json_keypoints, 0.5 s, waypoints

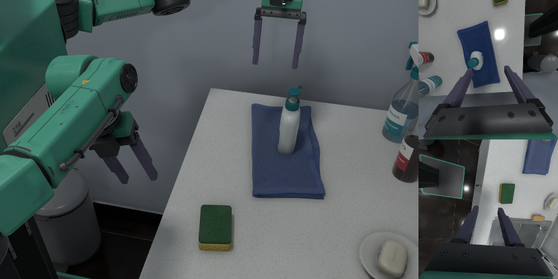R 313 -44 186, 25 15 -96, 96 11 27, 45. L 515 305 237, 0 -21 -98, -100 -2 0, 75. Camera 562 -570 778, -16 73 -67, 98 22 0
{"right": {"points": [283.6, -61.2, 300.6, 282.3, -47.2, 177.1, 344.6, -40.2, 194.3]}, "left": {"points": [514.6, 330.4, 354.8, 467.9, 304.5, 237.4, 562.5, 306.0, 237.5]}}

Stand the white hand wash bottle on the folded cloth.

{"done": true}
